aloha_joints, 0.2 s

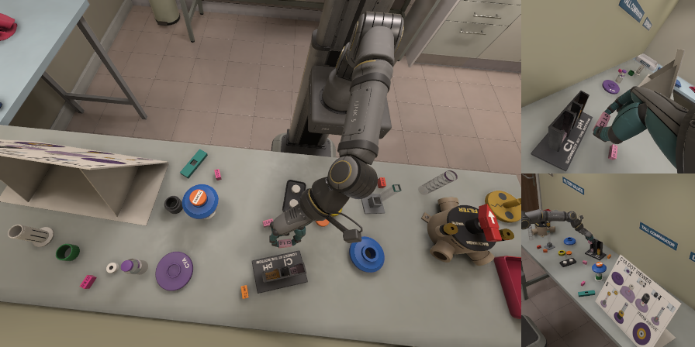R joints 19 35 10 70 -43 51 94, 628 -192 145, 32 6 -94, 19 -98 0, 14, tips 13 21 104, 13 57 105, 5 38 53. Torso joints 499. Base. Camera 710 -254 680, -42 -1 -91, -9 100 3
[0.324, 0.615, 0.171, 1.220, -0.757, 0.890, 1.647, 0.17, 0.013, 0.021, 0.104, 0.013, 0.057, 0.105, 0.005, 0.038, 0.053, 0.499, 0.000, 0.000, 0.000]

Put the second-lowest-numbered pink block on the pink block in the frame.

[0.264, 0.779, 0.210, 0.926, -0.737, 0.984, 1.527, 0.00, 0.014, 0.035, 0.101, 0.015, 0.043, 0.101, 0.005, 0.038, 0.053, 0.499, 0.000, 0.000, 0.000]
